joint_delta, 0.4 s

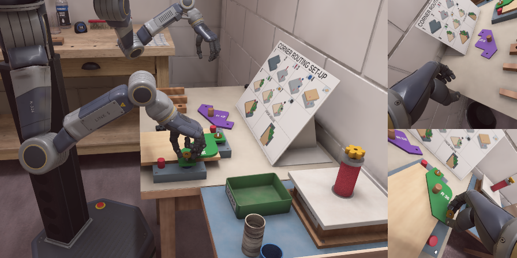R joints 42 24 -55 108 28 -84 -8, 470 -121 72, 0 -1 -100, 85 52 -1, 19, tips 16 29 124, 24 64 125, 6 63 126, -10 42 58, -22 41 53. L joints 100 50 -51 94 74 -96 -43, 344 505 152, 0 0 -100, -95 32 -1, 37, tips 15 -21 124, 21 -73 125, 4 -73 125, -13 -73 122, -28 -75 109. Torso joints 572. Base. Camera 707 -834 572, -26 83 -49, 95 30 2

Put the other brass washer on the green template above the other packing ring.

R503490497494494510492485t501506498i499497499m501497499r500500500l501500499 L500500500500500500500501t500500500i500499500m500500500r500500500l500500500
